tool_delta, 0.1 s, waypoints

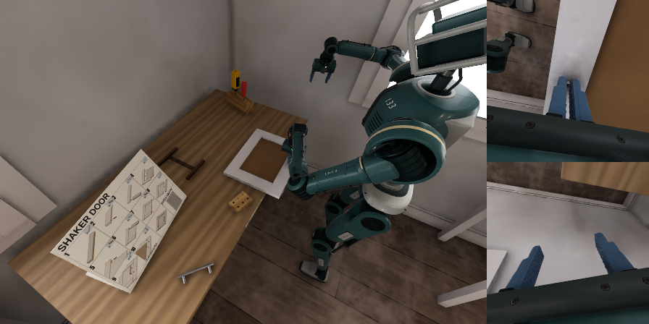R 437 666 1195, 2 97 23, -99 0 11, 75. L 260 883 774, 0 100 -1, -88 0 48, 6. Base. Camera 1719, 2 75 66, 100 -2 0

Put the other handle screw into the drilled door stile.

R500499500 L500500503500500500512 B500500500
